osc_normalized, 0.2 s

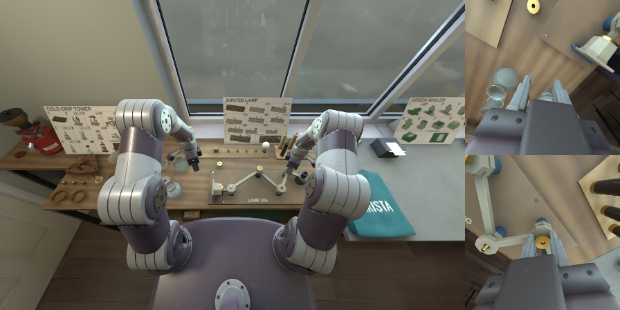R 444 -310 96, 0 0 -100, 88 -48 0, 29. L 436 190 150, -1 0 -100, -93 -36 1, 44. Base. Head 0 54. Camera 14 1 823, 58 0 -81, 0 -100 0

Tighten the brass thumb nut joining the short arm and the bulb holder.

[0.004, 0.000, -0.002, 0.002, 0.000, -0.664, 1.00, 0.000, 0.000, 0.000, 0.000, 0.000, 0.000, 0.05, 0.000, 0.000, 0.000, 0.000, 0.000]
